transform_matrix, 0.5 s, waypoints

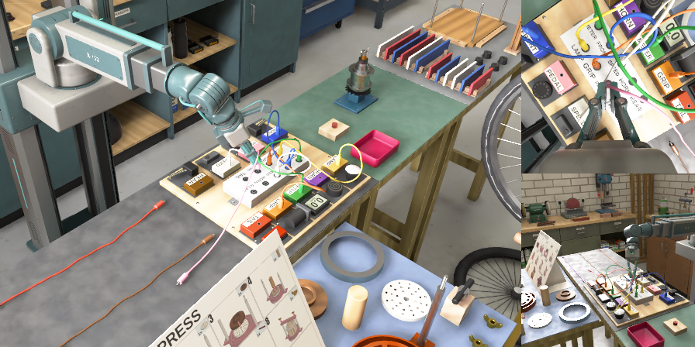R 639 115 89, 25 42 -87, 87 -50 1, 5. Camera 1369 -743 960, -49 60 -63, 75 66 5
matrix: 0.436 0.865 0.247 0.639 0.758 -0.501 0.417 0.115 0.485 0.005 -0.875 0.089; gripper: 0.005

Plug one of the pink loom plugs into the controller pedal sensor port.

matrix: 0.437 0.865 0.247 0.639 0.758 -0.502 0.417 0.116 0.485 0.005 -0.875 0.070; gripper: 0.000
